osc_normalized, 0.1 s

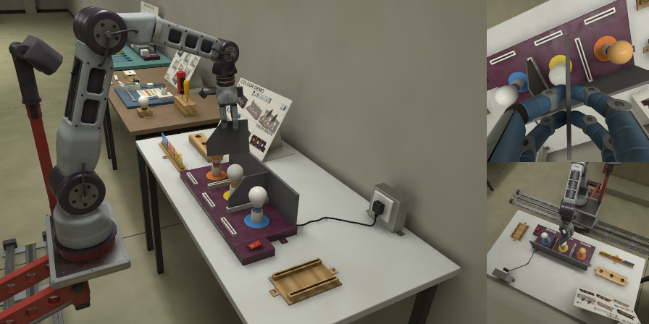R 803 87 298, 10 0 -100, 33 94 3, 0, tips 19 -6 146, 18 8 146, -18 8 146, -18 -7 146. Camera 277 -1055 807, 40 79 -46, 90 -44 2

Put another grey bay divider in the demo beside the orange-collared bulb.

[0.045, 0.096, -0.088, -0.022, 0.011, 0.128, 1.00, 0.000, 0.000, 0.000, 0.000, 0.000, 0.000, 0.000, 0.000, 0.000, 0.000, 0.000, 0.000]
